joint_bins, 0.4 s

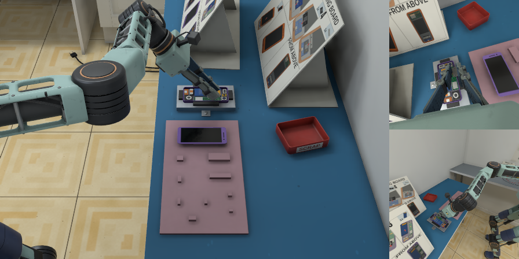R joints 0 90 79 81 -128 82 -81, 656 331 862, 63 -12 -77, -19 -98 0, 16. Torso joints 373. Camera 430 -632 1692, 13 70 -70, 98 -18 0

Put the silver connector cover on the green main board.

121 136 128 116 122 125 126 25 130
